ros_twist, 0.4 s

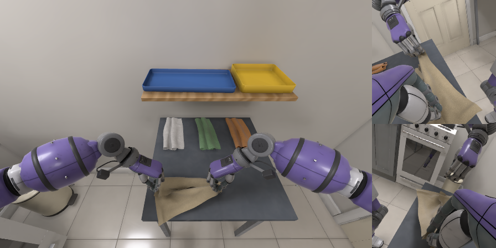R 336 -118 107, -23 0 -97, 6 100 -2, 0, tips 15 44 122, 21 56 125, 5 54 124, -13 51 122. L 337 117 107, -23 1 -97, -6 100 2, 0, tips 14 -45 124, 21 -53 126, 3 -50 125, -13 -51 122. Base. Head 0 45. Camera 132 0 631, 71 0 -70, 0 -100 0

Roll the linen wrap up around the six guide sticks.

right_twist: {linear: {x: 0.054, y: -0.001, z: 0.022}, angular: {x: -0.03, y: 0.13, z: -0.07}}
right_gripper: {position: 0.001}
right_thumb: {thumb_x: 0.000, thumb_y: 0.000, thumb_z: 0.000}
right_index: {index_x: 0.000, index_y: 0.000, index_z: 0.000}
right_middle: {middle_x: 0.000, middle_y: 0.000, middle_z: 0.000}
right_ring: {ring_x: 0.000, ring_y: 0.000, ring_z: 0.000}
left_twist: {linear: {x: 0.054, y: 0.000, z: 0.025}, angular: {x: 0.01, y: 0.13, z: 0.09}}
left_gripper: {position: 0.000}
left_thumb: {thumb_x: 0.000, thumb_y: 0.000, thumb_z: 0.000}
left_index: {index_x: 0.000, index_y: 0.000, index_z: 0.000}
left_middle: {middle_x: 0.000, middle_y: 0.000, middle_z: 0.000}
left_ring: {ring_x: 0.000, ring_y: 0.000, ring_z: 0.000}
cmd_vel: {linear: {x: 0.000, y: 0.000}, angular: {z: 0.000}}
head: {pan: 0.00, tilt: 0.00}
